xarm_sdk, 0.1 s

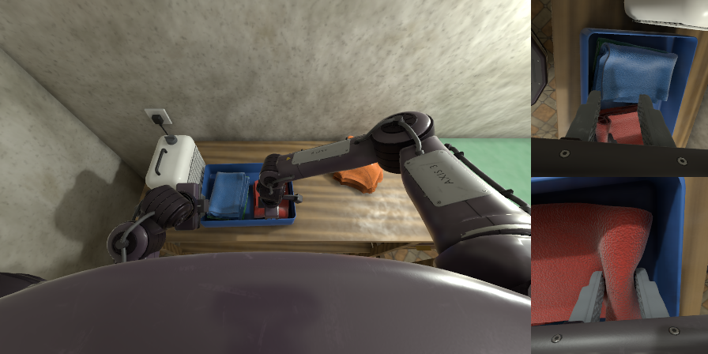R 390 -20 26, 4 0 -100, -100 -1 -4, 32. L 337 191 211, 38 1 -93, 93 2 38, 38. Base. Head 0 60. Camera 121 1 761, 50 0 -87, 0 -100 0
right.set_servo_cartesian([389.7, -19.7, 26.3, -177.9, -0.1, -89.3])
right.set_gripper_position(244)
left.set_servo_cartesian([337.4, 191.0, 211.5, 157.9, -0.1, 91.4])
left.set_gripper_position(291)
base.move(0.0, 0.0, 0.0)
head.move(-0.1, 60.1)

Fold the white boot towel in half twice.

right.set_servo_cartesian([386.6, -19.3, 31.6, -177.8, -0.1, -89.4])
left.set_servo_cartesian([337.3, 190.8, 211.6, 157.9, -0.2, 91.4])
base.move(0.0, -0.1, 0.0)
head.move(0.0, 60.0)
